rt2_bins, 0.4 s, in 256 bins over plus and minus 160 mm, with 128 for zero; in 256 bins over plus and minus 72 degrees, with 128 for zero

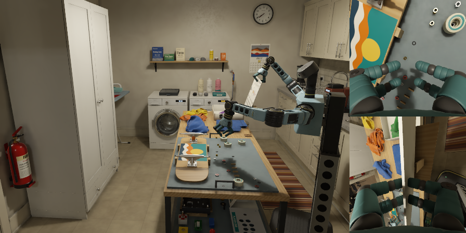R 483 -418 410, 42 13 -90, -86 -27 -44, 0, tips 19 -7 107, 19 5 107, -19 6 107, -19 -7 108. L 548 353 146, 26 3 -97, -66 -73 -20, 24, tips 19 20 109, 19 -20 109, -19 -20 109, -19 20 109. Base. Camera 54 1954 738, 45 -85 -26, -88 -47 -1

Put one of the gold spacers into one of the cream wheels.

0 128 128 128 128 128 128 255 128 128 128 128 128 128 128 128 128 128 128 128 129 152 81 126 144 134 201 128 128 128 128 128 128 128 128 128 128 128 128 128 128 128
